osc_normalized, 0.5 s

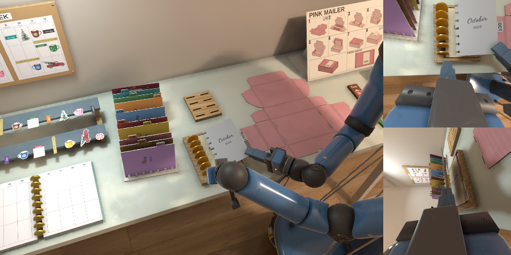R 449 -194 82, 75 -63 -20, -32 -8 -95, 1. L 578 -113 96, 3 -57 -82, -100 -5 0, 0. Base. Camera 759 470 1035, -10 -64 -77, -99 12 3

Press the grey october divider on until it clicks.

[0.076, 0.035, -0.077, 0.015, -0.004, -0.014, 1.00, -0.035, -0.234, -0.008, 0.000, 0.000, 0.000, 1.00, 0.000, 0.000, 0.000]
